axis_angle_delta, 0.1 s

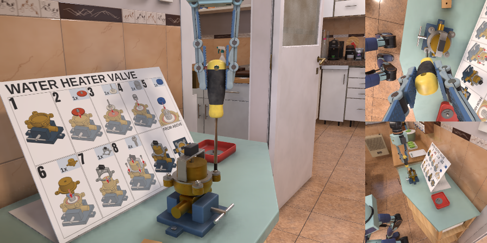R 433 201 1105, 0 0 -100, 94 33 -1, 31. Base. Camera 240 718 1157, 44 -87 -23, -90 -44 -3

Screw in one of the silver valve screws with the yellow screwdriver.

position: 0.1 0.1 -0.4; rotation: 0.00 -0.01 -1.00 28.5; gripper: 2.2
base: 0.0 0.0 0.0
